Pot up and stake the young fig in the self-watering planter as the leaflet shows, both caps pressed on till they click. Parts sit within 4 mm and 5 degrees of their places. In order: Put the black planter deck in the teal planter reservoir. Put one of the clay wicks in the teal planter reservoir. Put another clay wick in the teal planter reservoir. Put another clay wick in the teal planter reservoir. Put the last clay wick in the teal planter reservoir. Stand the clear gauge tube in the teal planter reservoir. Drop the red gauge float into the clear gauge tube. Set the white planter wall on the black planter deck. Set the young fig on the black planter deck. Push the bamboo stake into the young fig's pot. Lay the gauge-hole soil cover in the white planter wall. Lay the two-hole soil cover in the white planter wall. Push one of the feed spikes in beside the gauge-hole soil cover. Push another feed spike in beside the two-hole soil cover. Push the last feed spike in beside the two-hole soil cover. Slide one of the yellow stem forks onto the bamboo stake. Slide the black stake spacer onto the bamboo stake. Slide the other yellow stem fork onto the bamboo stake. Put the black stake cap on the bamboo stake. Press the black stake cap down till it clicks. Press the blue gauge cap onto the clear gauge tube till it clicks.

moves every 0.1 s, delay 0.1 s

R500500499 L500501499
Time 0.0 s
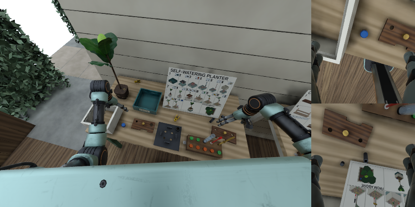C557 R616659320500600500400500495126t500425646i512574647m488574647e629587243 L432660340500600500600500505126t500575645i512426647m488426647e436623264 E498557

R499500500499502500500
R498500503498506500500
R496499505498510500500
R495499505497513501500
R494499505497516501500
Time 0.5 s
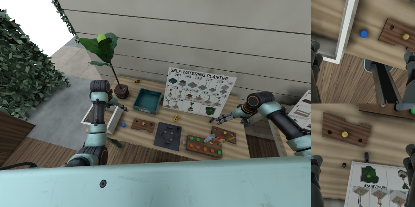C557 R615659321500600497400500505126t500425646i512574647m488574647e626591244 L432660340500600500600500505126t500575645i512426647m488426647e436623264 E498557

R493498506498518501500
R493498506498519501500
R493498506498519501500 L499500499
R492498506499519502500
R492498505499519502500
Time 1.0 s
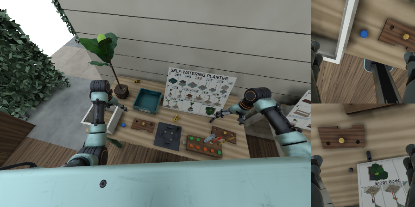C557 R611658325496600494407498538126t500425646i512574647m488574647e621598249 L432660340500600500600500505126t500575645i512426647m488426647e436623264 E498557

R492499505500519503500
R492499505500519503500
R491499505501519503500
R490498505501519503500
R491498504501519504500
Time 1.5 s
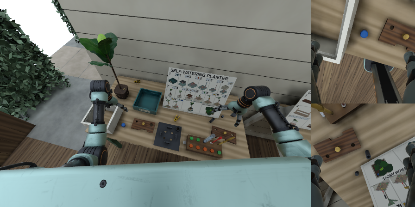C557 R607657328489599497426494567126t500425646i512574647m488574647e619599251 L432660340500600500600500505126t500575645i512426647m488426647e436623264 E498557

R491499504502519505500
R491499504502518504500
R490499503502519505500
R489499503502519505500
R489500503503519505500
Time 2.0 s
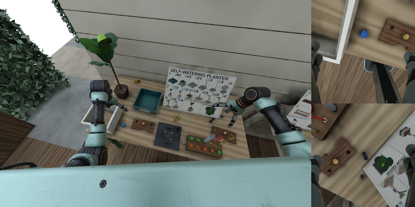C557 R602656331481598504454487588126t500425646i512574647m488574647e621598249 L432660340500600500600500505126t500575645i512426647m488426647e436623264 E498557

R488500502503518506500
R489499502503517506500
R489499502504518506500
R488500501504518507500
R487500500504517507500
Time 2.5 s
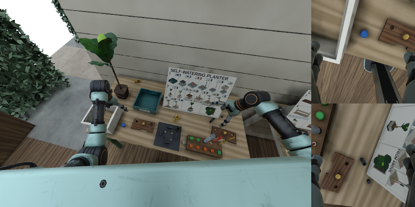C557 R596656333474595518487479597126t500425646i512574647m488574647e624594245 L432660340500600500600500505126t500575645i512426647m488426647e436623264 E498557

R486501499504517507500
R485501499504518508500
R485500498504517508500
R484500497505517509500
R483501495505517509500
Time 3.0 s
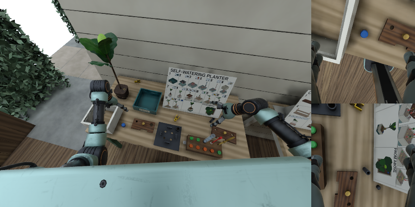C557 R588655333470589533521473594126t500425646i512574647m488574647e627589239 L432660340500600500600500505126t500575645i512426647m488426647e436623264 E498557

R482501493504517509500
R481501492504516510500
R480501490504516511500
R480502487504516511500
R479502483503516511500
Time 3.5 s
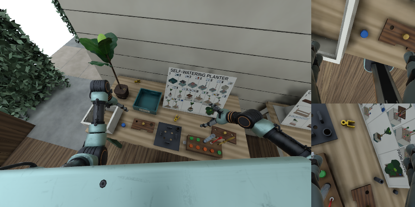C557 R579655330467581549552473581126t500425646i512574647m488574647e629585233 L432660340500600500600500505126t500575645i512426647m488426647e436623264 E498557

R477501480503516511500
R476500476502516511500
R476501473502516511500
R477501470502517510500
R479500468502517509500
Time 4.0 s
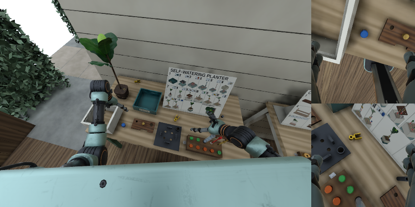C557 R567656318468572562578482561126t500425646i512574647m488574647e625587220 L432660340500600500600500505126t500575645i512426647m488426647e436623264 E498557

R482499469503517507500
R484500471503517506500
R487500476503516504500
R490500480503515502500
R493500486503512501500
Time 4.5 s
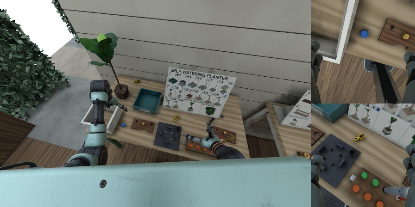C557 R559655305481565573594489534126t500425646i512574647m488574647e601595193 L432660340500600500600500505126t500575645i512426647m488426647e436623264 E498557

R495501489503510501500
R497501493502506501500
hold
hold
hold
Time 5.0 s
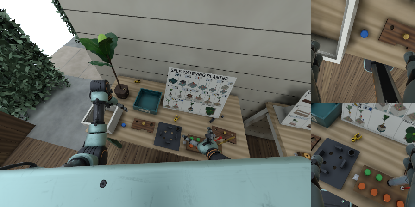C557 R558654301490563577597489522126t500425646i512574647m488574647e579596181 L432660340500600500600500505126t500575645i512426647m488426647e436623264 E498557

hold
hold
R499502499
hold
hold
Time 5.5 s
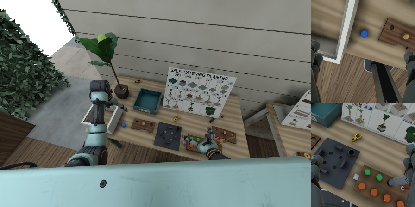C557 R558655300489563577597489522126t500425646i512574647m488574647e579596181 L432660340500600500600500505126t500575645i512426647m488426647e436623264 E498557

hold
B499501498
B498502493
B496504486
B495506478
B492508470
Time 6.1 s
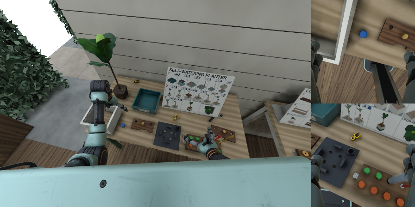C557 R558655300489563577597490522126t500425646i512574647m488574647e579596180 L432660340500600500600500505126t500575645i512426647m488426647e436623264 E498557

B490510463
B489512457
B488514451
B486515445
B485517440
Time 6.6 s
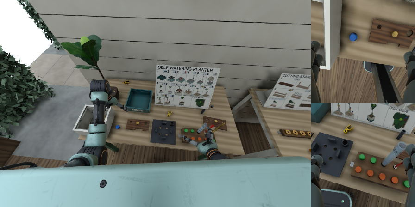C557 R558655300489563577597490522126t500425646i512574647m488574647e579596181 L432660340500600500600500505126t500575645i512426647m488426647e436623264 E498557

B483519433
B483520430
B481521424
B481522422
B480523417
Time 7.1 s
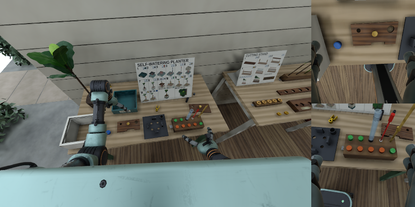C557 R558655300489563577597490522126t500425646i512574647m488574647e579596181 L432660340500600500600500505126t500575645i512426647m488426647e436623264 E498557

B480524416
B478525412
B478525412
B479525414
B479525413
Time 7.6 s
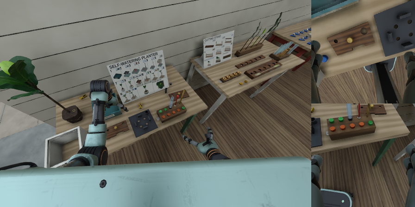C557 R558655300489563577597490522126t500425646i512574647m488574647e579596181 L432660340500600500600500505126t500575645i512426647m488426647e436623264 E498557

B479525415
B479524414
B479524416
B480523418
B481522422
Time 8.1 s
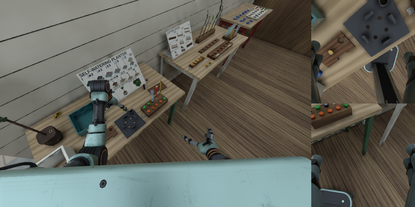C557 R558655300489563577597490522126t500425646i512574647m488574647e579596181 L432660340500600500600500505126t500575645i512426647m488426647e436623264 E498557

B483520428
B483520431
B484518436
B485516442
B487514448
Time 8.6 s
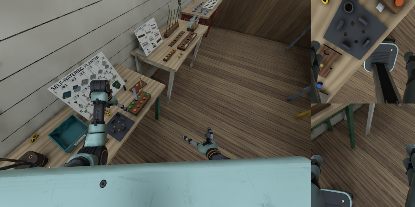C557 R558655300489563577597490522126t500425646i512574647m488574647e579596180 L432660340500600500600500505126t500575645i512426647m488426647e436623264 E498557

B488513455
B490511462
B492509468
B494506476
B496504483
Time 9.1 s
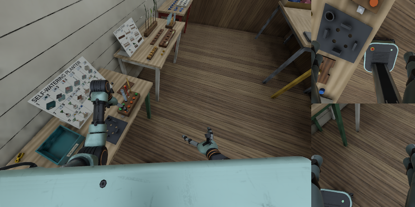C557 R558655301489563577597490522126t500425646i512574647m488574647e579596181 L432660340500600500600500505126t500575645i512426647m488426647e436623264 E498557

B497502491
hold
hold
hold
L493509497498503501500
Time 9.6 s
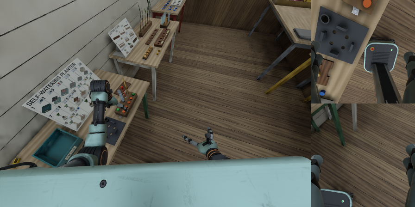C557 R558655300489563577597490522126t500425646i512574647m488574647e579596181 L432660340500600500600500505126t500575645i512426647m488426647e436623264 E498557

L486517494496506502500
L480526491494509502500
L476530489494510502500
L471536487492512502500
L469538486491513502500
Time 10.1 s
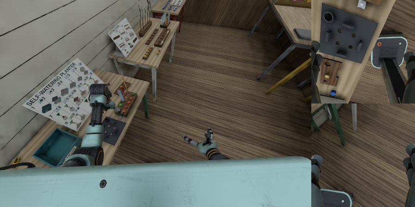C557 R558655300489563577597490522126t500425646i512574647m488574647e579596181 L425669337497600493600502493126t500575645i512426647m488426647e431623263 E498557

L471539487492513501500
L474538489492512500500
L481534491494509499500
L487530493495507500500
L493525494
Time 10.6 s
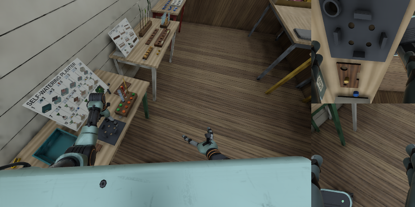C557 R558655300489563577597490522126t500425646i512574647m488574647e579596181 L411688330493598479596500472126t500575645i512426647m488426647e424621265 E498557

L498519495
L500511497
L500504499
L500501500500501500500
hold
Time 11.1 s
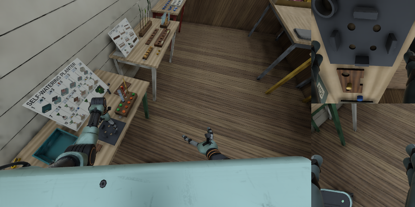C557 R558655300489563577597490522126t500425646i512574647m488574647e579596181 L409696328492597477595500469126t500575645i512426647m488426647e424621266 E498557

hold
L501500500
L508495502
L516492504
L519492506501499500500
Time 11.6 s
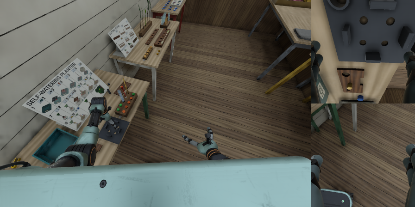C557 R558655300489563577597490522126t500425646i512574647m488574647e579596181 L410695329492597477595500468126t500575645i512426647m488426647e425621266 E498557

L516497505500498500500
L508505502500498500500
L502512499
L499511497
hold
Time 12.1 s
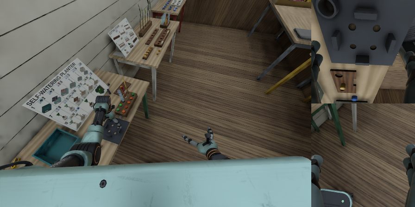C557 R558655300489563577597490522126t500425646i512574647m488574647e579596180 L416695331493597477595500470126t500575645i512426647m488426647e429621267 E498557

hold
hold
L500508498
L500516497
L499521495
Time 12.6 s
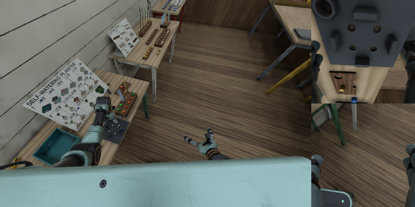C557 R558655300489563577597490522126t500425646i512574647m488574647e579596181 L416697330493597477595500470126t500575645i512426647m488426647e429621267 E498557

L499521495
L499519495
L499514497
L499508498
hold
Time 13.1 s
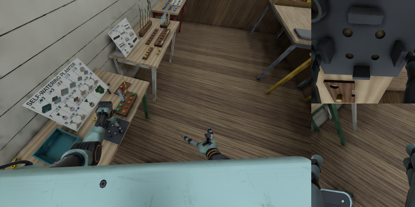C557 R558655300489563577597490522126t500425646i512574647m488574647e579596181 L416707328493597477595500470126t500575645i512426647m488426647e429621268 E498557

hold
Lt500496500i500504500m500504500
Lt500495500i500505500m500505500
Lt500495500i500505500m500505500
Lt500496502i500503501m500503501
Lt500486505i500510504m500510504
Lt500475506i500518505m500518505
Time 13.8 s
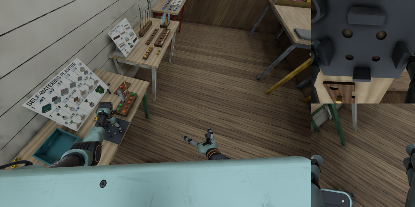C557 R558655300489563577597490522126t500425646i512574647m488574647e579596180 L416707328493597477595500470126t500572645i512430646m488430646e429621268 E498557

Lt500473505i500521505m500521505
Lt500473504i500521504m500522504
hold
L500501500i500522504
Li500521504
hold
hold
L501501500
L501502500
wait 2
L501496500
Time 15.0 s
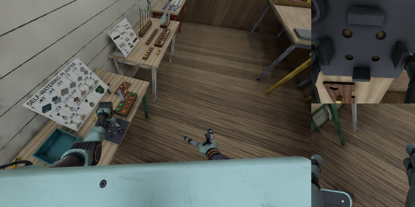C557 R558655300489563577597490522126t500425646i512574647m488574647e579596181 L416707328493597477595500470122t500570646i512430647m488431647e429621269 E498557

L501490500
L500484500
L499483499
L494482496
L487482493
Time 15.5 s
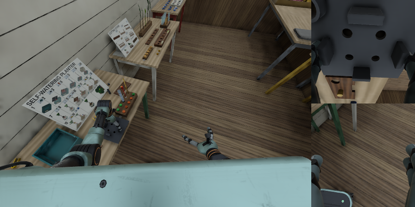C557 R558655300489563577597490522126t500425646i512574647m488574647e579596180 L416701328493597477595500470122t500570646i512430647m488431647e429622266 E498557

L478484487500501500500
L471485483
L464485478
L460484475500501500500
L457484473
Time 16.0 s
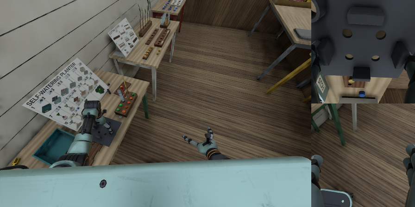C557 R558655300489563577597490522126t500425646i512574647m488574647e579596180 L402692320492597478595500469122t500570646i512431647m488431647e419623257 E498557

L457483472
L457482472499501500500
L459481472
L458480471
L459479472500501500500
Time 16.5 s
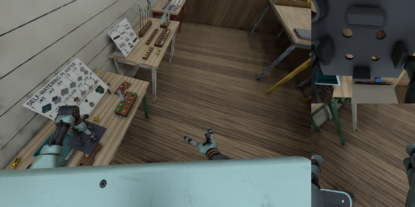C557 R558655300489563577597490522126t500425646i512574647m488574647e579596181 L380683305492597477595500467122t500570646i512431647m488431647e398616242 E498557

L458477472
L459475473
L461475476
L462476478500501500500
L466479482
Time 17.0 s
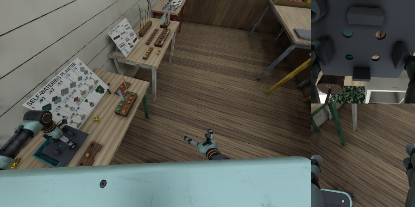C557 R558655301489563577597490522126t500425646i512574647m488574647e579596181 L358670291492597478594500466122t500570646i512431647m488431647e374594230 E498557

L470481487
L474485491
L480488494
L489494497
hold
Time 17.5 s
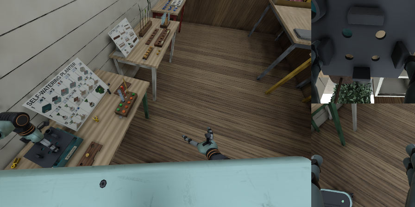C557 R558655300489563577597489522126t500425646i512574647m488574647e579596181 L345662285492597478594500466122t500570646i512431647m488431647e363568230 E498557

hold
hold
R501503500 L501502500
R501509500e500508500 L501508500e499506501
R501517500e500517500 L501516500e499513501
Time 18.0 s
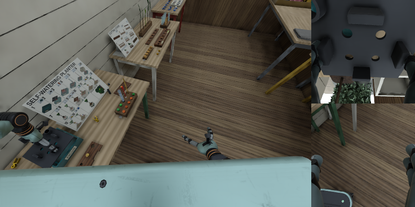C557 R558655301489563577597489522126t500425646i512574647m488574647e579596181 L344663285492597478594500466122t500570646i512431647m488431647e362568230 E498557

R500525500e499522500 L500523500e501525499
R500528500e497523500 L500527500e504533497
R501527499e498522500 L500526500e503530498
R501523499e500521500 L501522500e500523500
R501521500e501521500 L501520500e499518501
